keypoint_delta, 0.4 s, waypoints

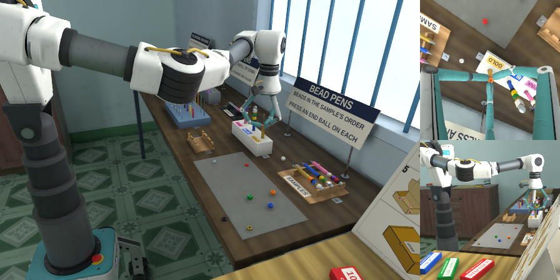R 180 442 901, 0 100 0, -39 0 92, 9, tips 0 -9 167, 11 6 167, -10 6 167. Base. Camera 506, 0 46 89, 100 0 0

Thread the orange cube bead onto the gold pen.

R500501500497501508505501491t500501500i496500498m504499498 B500500500
